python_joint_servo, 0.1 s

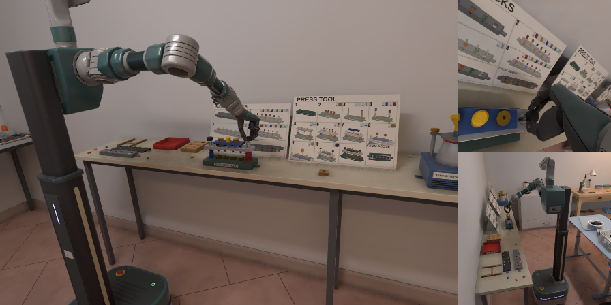R joints 69 99 -97 104 -134 37 -118, 411 -546 135, 1 -4 -100, 87 -49 2, 20, tips 15 28 124, 23 62 125, 6 63 125, -10 43 56, -22 42 51. Torso joints 770. Base. Camera -671 -995 457, 85 43 -31, 43 -90 -8
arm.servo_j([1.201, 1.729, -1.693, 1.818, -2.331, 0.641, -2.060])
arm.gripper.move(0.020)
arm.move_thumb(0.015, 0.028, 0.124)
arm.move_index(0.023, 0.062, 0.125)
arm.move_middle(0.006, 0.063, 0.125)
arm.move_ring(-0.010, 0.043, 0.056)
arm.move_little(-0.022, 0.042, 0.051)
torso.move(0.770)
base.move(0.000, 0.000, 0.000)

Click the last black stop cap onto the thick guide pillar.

arm.servo_j([1.201, 1.729, -1.694, 1.818, -2.331, 0.641, -2.059])
arm.gripper.move(0.005)
arm.move_thumb(0.016, 0.041, 0.121)
arm.move_index(0.023, 0.057, 0.124)
arm.move_middle(0.006, 0.056, 0.122)
arm.move_ring(-0.011, 0.043, 0.056)
